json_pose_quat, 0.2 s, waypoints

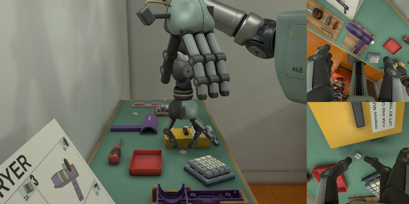R 411 -238 38, 1 0 -100, -81 58 -1, 29, tips 0 -24 145, 23 101 131, 0 23 147, -23 103 129. L 607 65 303, 0 0 -100, 0 -100 0, 126, tips 0 76 145, 23 -74 147, 0 -74 147, -23 -74 147. Base. Camera 921 519 407, -46 -85 -25, -88 48 -2
{"right": {"position": [0.411, -0.238, 0.038], "rotation": [0.003, -0.458, 0.889, -0.003], "gripper": 0.029, "thumb": [0.000, -0.024, 0.145], "index": [0.023, 0.101, 0.131], "middle": [0.000, 0.023, 0.147], "ring": [-0.023, 0.103, 0.129]}, "left": {"position": [0.607, 0.065, 0.303], "rotation": [0.001, -1.000, 0.000, 0.001], "gripper": 0.126, "thumb": [0.000, 0.076, 0.145], "index": [0.023, -0.074, 0.147], "middle": [0.000, -0.074, 0.147], "ring": [-0.023, -0.074, 0.147]}, "base": [0.000, 0.000, 0.000]}

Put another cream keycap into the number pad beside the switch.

{"right": {"position": [0.411, -0.237, 0.030], "gripper": 0.025, "thumb": [0.000, -0.021, 0.145], "index": [0.023, 0.103, 0.129], "middle": [0.000, 0.019, 0.147]}}
